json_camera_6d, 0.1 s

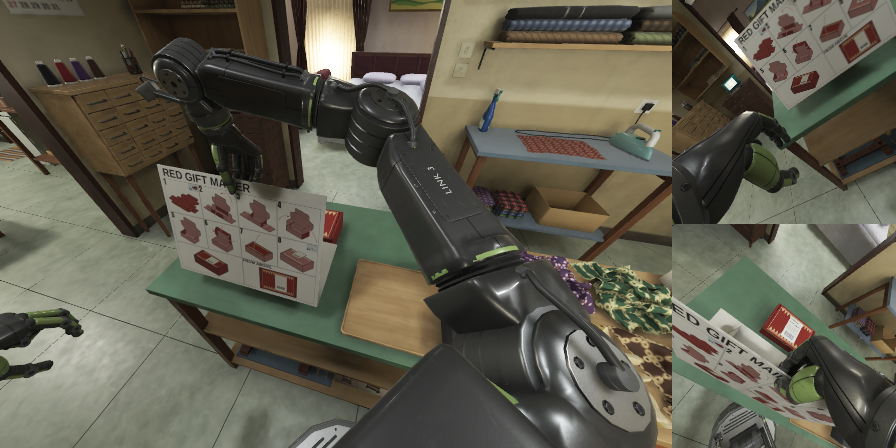R -225 -81 498, -10 92 37, 25 -34 91, 0, tips 15 40 124, 21 53 125, 5 54 125, -12 53 121, -27 56 109. L -508 225 409, 5 56 82, -24 81 -54, 40, tips 15 -19 124, 24 -74 125, 6 -75 126, -10 -40 66, -22 -39 59. Base. Head -35 41. Camera 1415, 0 -75 -66
{"right": {"position": [-0.225, -0.081, 0.498], "rotation": [-0.962, -0.183, 0.201, 0.253, -0.339, 0.906], "gripper": 0.000, "thumb": [0.015, 0.040, 0.124], "index": [0.021, 0.053, 0.125], "middle": [0.005, 0.054, 0.125], "ring": [-0.012, 0.053, 0.121], "little": [-0.027, 0.056, 0.109]}, "left": {"position": [-0.508, 0.225, 0.409], "rotation": [0.971, 0.165, -0.175, -0.235, 0.809, -0.539], "gripper": 0.040, "thumb": [0.015, -0.019, 0.124], "index": [0.024, -0.074, 0.125], "middle": [0.006, -0.075, 0.126], "ring": [-0.010, -0.040, 0.066], "little": [-0.022, -0.039, 0.059]}, "base": [0.000, 0.000, 0.000], "head": [-0.619, 0.721]}

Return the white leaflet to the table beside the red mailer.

{"right": {"position": [-0.232, -0.063, 0.508], "rotation": [-0.962, -0.186, 0.199, 0.253, -0.337, 0.907], "gripper": 0.000, "thumb": [0.018, 0.058, 0.117], "index": [0.020, 0.042, 0.121], "middle": [0.005, 0.051, 0.123], "ring": [-0.012, 0.050, 0.119], "little": [-0.027, 0.055, 0.109]}, "left": {"position": [-0.507, 0.225, 0.409], "rotation": [0.970, 0.166, -0.175, -0.236, 0.808, -0.540], "gripper": 0.041, "thumb": [0.015, -0.019, 0.124], "index": [0.023, -0.074, 0.125], "middle": [0.006, -0.075, 0.126], "ring": [-0.010, -0.041, 0.065], "little": [-0.021, -0.039, 0.059]}, "base": [0.000, 0.000, 0.000], "head": [-0.618, 0.721]}
